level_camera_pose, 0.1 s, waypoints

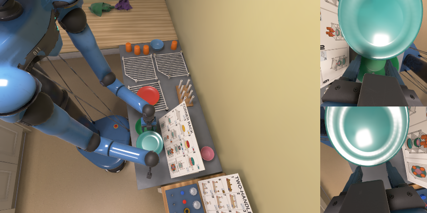R 18 1097 168, -1 99 16, 100 0 9, 64. L 0 1098 363, 2 99 -16, -99 0 -10, 64. Base. Camera 1997, 6 90 44, 100 -7 0
R505774292499599516600500509064 L500775341502599484401500490064 B500500500

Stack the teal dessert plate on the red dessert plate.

R503774311498598517599500512064 L499774358502599483401500488064 B500501500
